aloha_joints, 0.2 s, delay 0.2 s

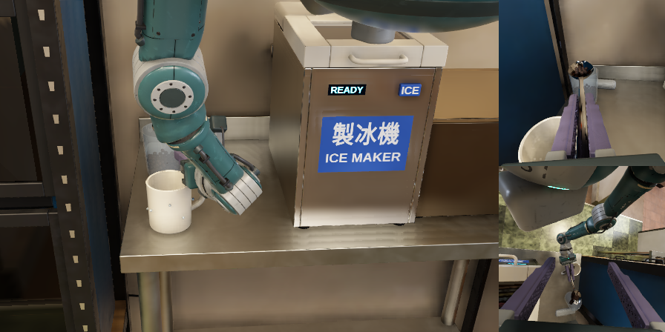R joints 88 0 -48 79 -75 110 -97, 256 68 534, -34 40 -85, 0 91 42, 80. L joints 17 15 -85 44 -62 -73 -36, 375 225 116, 92 33 -19, 33 -94 0, 11. Torso joints 759. Camera -544 209 560, 89 -10 -45, -10 -100 2
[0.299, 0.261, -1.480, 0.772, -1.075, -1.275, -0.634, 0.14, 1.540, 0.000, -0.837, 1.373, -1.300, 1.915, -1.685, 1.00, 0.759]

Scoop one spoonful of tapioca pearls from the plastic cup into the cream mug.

[0.142, 0.502, -1.521, 1.216, -1.123, -1.422, -0.748, 0.00, 1.541, 0.000, -0.837, 1.373, -1.300, 1.916, -1.684, 1.00, 0.759]
